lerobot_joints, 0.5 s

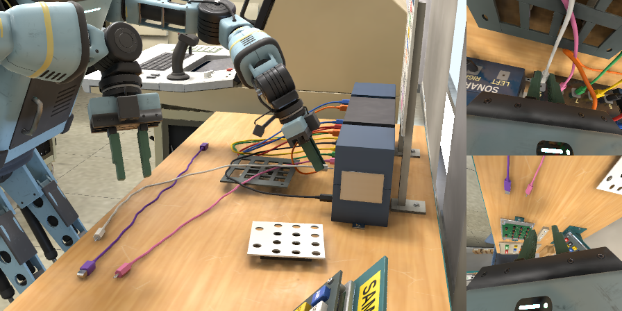R joints 137 70 -119 126 -117 90 -68, 453 -411 178, 29 -40 -87, 82 58 1, 31. L joints 109 9 -109 62 -116 54 -112, 693 63 49, 51 0 -86, -1 100 0, 15. Torso joints 424. Base. Camera 847 -1271 528, -24 91 -33, 97 26 0
{"right_j1.pos": 136.6, "right_j2.pos": 70.0, "right_j3.pos": -118.6, "right_j4.pos": 126.5, "right_j5.pos": -116.9, "right_j6.pos": 89.7, "right_j7.pos": -67.9, "right_grip.pos": 28, "left_j1.pos": 108.8, "left_j2.pos": 8.9, "left_j3.pos": -109.0, "left_j4.pos": 61.6, "left_j5.pos": -115.8, "left_j6.pos": 54.2, "left_j7.pos": -112.0, "left_grip.pos": 13, "t1.pos": 423.8, "forward.pos": 0.0, "left.pos": 0.0, "turn_left.pos": 0.0}

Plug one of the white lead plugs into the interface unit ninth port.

{"right_j1.pos": 136.6, "right_j2.pos": 70.0, "right_j3.pos": -118.6, "right_j4.pos": 126.4, "right_j5.pos": -116.9, "right_j6.pos": 89.7, "right_j7.pos": -67.9, "right_grip.pos": 28, "left_j1.pos": 107.9, "left_j2.pos": 6.3, "left_j3.pos": -107.7, "left_j4.pos": 53.8, "left_j5.pos": -112.2, "left_j6.pos": 53.1, "left_j7.pos": -119.0, "left_grip.pos": 0, "t1.pos": 423.8, "forward.pos": 0.0, "left.pos": 0.0, "turn_left.pos": 0.0}
